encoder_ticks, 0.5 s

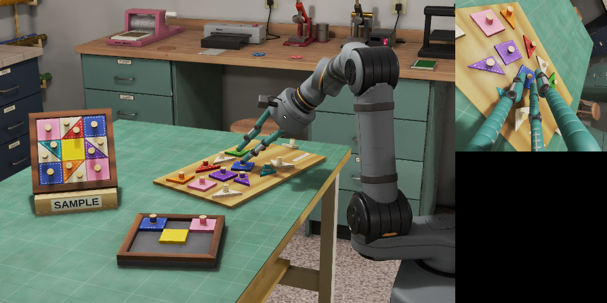R joints -25 81 8 107 35 54 -5, 579 -193 58, 70 -5 -71, 71 -5 70, 26. Torso joints 537. Camera 7 1317 641, 36 -87 -34, -93 -38 -2
1759,2967,2135,3267,2451,2658,1990,26,537

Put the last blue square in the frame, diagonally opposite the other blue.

1750,2952,2167,3263,2483,2616,1989,26,537
